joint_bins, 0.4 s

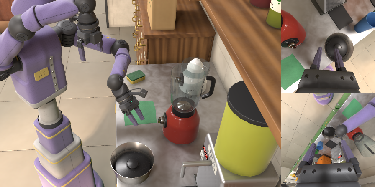R joints 148 -13 -127 44 -20 104 -134, 323 59 1360, 0 0 -100, 0 100 0, 68. L joints 71 41 -79 100 37 -70 -110, 476 129 1070, 66 1 -75, 7 -100 5, 32. Torso joints 498. Camera 1006 -475 1921, -49 57 -66, 76 65 0

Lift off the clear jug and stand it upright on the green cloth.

128 128 128 128 128 128 128 255 155 156 151 147 165 79 138 121 128
